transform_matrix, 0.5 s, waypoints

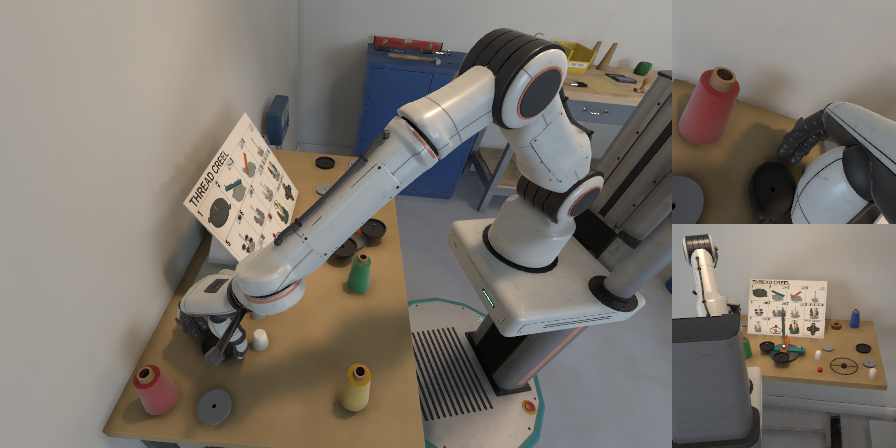R 760 86 29, 0 0 -100, 79 -61 -1, 85, tips 22 13 177, 34 120 178, 9 119 178, -14 57 94, -31 56 85. Base. Camera 634 458 666, -18 -72 -66, -98 18 8
matrix: 0.614 0.790 -0.004 0.760 0.790 -0.614 0.003 0.086 0.000 -0.005 -1.000 0.029; gripper: 0.085; thumb: 0.022 0.013 0.177; index: 0.034 0.120 0.178; middle: 0.009 0.119 0.178; ring: -0.014 0.057 0.094; little: -0.031 0.056 0.085
base: 0.000 0.000 0.000

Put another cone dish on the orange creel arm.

matrix: 0.614 0.789 -0.002 0.759 0.789 -0.614 0.003 0.086 0.001 -0.004 -1.000 0.019; gripper: 0.082; thumb: 0.021 0.015 0.177; index: 0.034 0.117 0.178; middle: 0.009 0.116 0.178; ring: -0.014 0.057 0.093; little: -0.030 0.056 0.085
